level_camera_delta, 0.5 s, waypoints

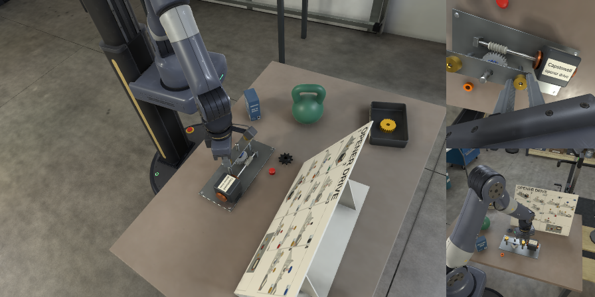R -110 726 541, -1 100 0, -2 0 -100, 22. Base. Camera 1541, -13 77 62, 99 17 0

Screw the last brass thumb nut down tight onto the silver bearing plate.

R501500501499605499515 B500500500
